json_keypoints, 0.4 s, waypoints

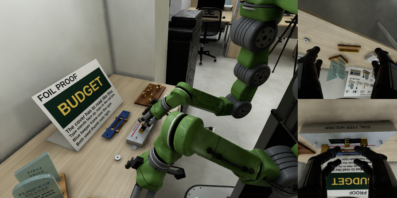R 477 -175 897, 63 -22 -74, 33 94 0, 31, tips 19 -23 147, 18 24 147, -18 24 146, -18 -24 147. L 481 227 986, 47 3 -88, -7 100 0, 126, tips 18 74 147, 18 -74 147, -18 -74 147, -18 74 147. Base. Camera 415 487 1478, 5 -82 -57, -100 -6 -1
{"right": {"points": [401.6, -148.7, 985.9, 469.0, -199.3, 896.7, 485.8, -151.0, 896.8], "thumb": [18.5, -23.1, 147.0], "index": [18.4, 24.1, 146.7], "middle": [-18.4, 23.9, 146.4], "ring": [-18.4, -24.3, 146.7]}, "left": {"points": [424.4, 223.3, 1091.7, 475.5, 300.3, 985.9, 485.8, 154.5, 985.7], "thumb": [18.4, 74.0, 146.6], "index": [18.4, -74.1, 146.6], "middle": [-18.4, -74.0, 146.6], "ring": [-18.4, 74.0, 146.6]}, "base": [0.0, 0.0, 0.000]}

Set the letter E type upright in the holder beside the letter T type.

{"right": {"points": [404.2, -149.8, 965.1, 472.8, -196.9, 875.8, 487.2, -155.6, 875.9], "thumb": [18.5, -20.4, 146.8], "index": [18.4, 20.4, 146.7], "middle": [-18.4, 20.8, 146.7], "ring": [-18.4, -20.3, 146.6]}, "left": {"points": [424.2, 223.4, 1091.7, 475.4, 300.5, 986.0, 485.6, 154.7, 985.7], "middle": [-18.4, -74.1, 146.5], "ring": [-18.4, 74.1, 146.5]}, "base": [0.0, 0.1, 0.000]}
